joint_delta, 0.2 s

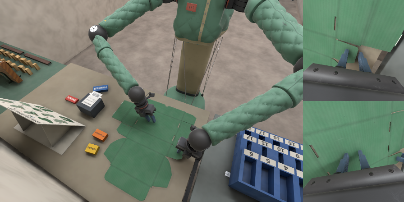R joints 69 36 -92 96 -97 59 -122, 770 -42 21, 1 37 -93, 1 93 37, 29. L joints 81 36 -106 80 97 -59 40, 882 188 19, -1 -22 -98, 1 98 -22, 30. Torso joints 748. Base. Camera 1186 188 781, -56 -30 -77, -43 90 -3

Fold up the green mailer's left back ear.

R496500499497501495496501 L482518528499563535443500 T498 B500500500
